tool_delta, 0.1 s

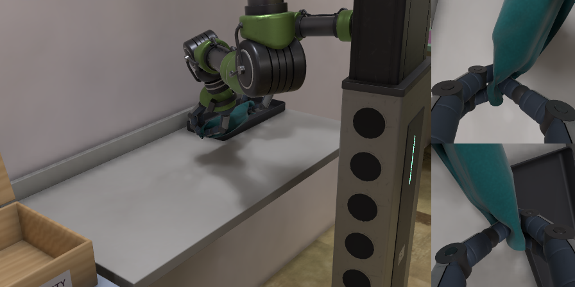R 80 548 1503, -44 88 19, -51 -41 76, 0, tips 0 1 144, 12 10 150, -12 15 143. L -42 548 1348, -29 88 37, 86 41 -32, 0, tips 0 3 144, 12 -9 150, -12 -15 143. Base. Camera 642, -1 40 92, 100 3 0

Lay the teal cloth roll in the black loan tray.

R442565516484504500500t500518488i500473488m500499500 L578473533514508500500t500482490i500525488m500503499 B500500500
